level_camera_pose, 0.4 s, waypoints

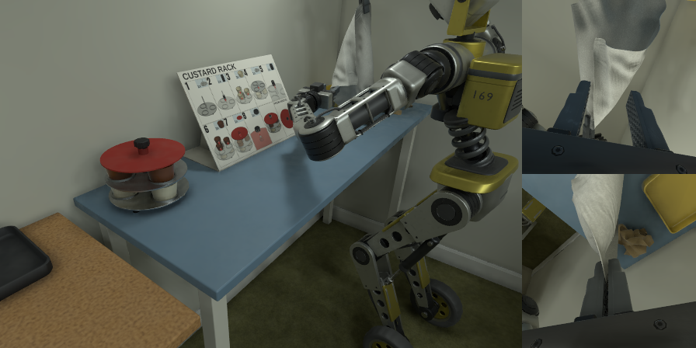R 364 54 1345, 29 94 15, -41 -2 91, 2. L 235 292 1186, 59 -10 80, -81 0 59, 40. Base. Camera 463, 0 46 89, 100 0 0
R591513586529594515459498591002 L559573546559490580419500559040 B500500500

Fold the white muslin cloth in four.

R592514585530595510476497597000
